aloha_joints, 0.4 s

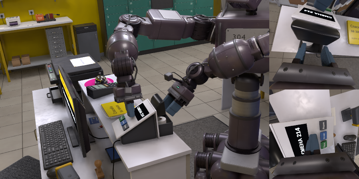R joints 88 69 -93 80 -72 60 -18, 695 -349 99, 19 18 -97, 67 -74 0, 0. L joints 105 15 -101 83 56 -33 70, 599 -237 87, 48 -55 -69, -75 -66 0, 46. Torso joints 275. Camera 1548 103 585, -83 -42 -38, -42 91 -8
[1.836, 0.255, -1.755, 1.445, 0.973, -0.575, 1.220, 0.49, 1.538, 1.198, -1.616, 1.390, -1.249, 1.052, -0.306, 0.00, 0.275]

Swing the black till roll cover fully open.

[1.860, 0.239, -1.770, 1.412, 1.092, -0.569, 1.145, 0.49, 1.507, 1.183, -1.629, 1.383, -1.261, 1.019, -0.311, 0.00, 0.274]
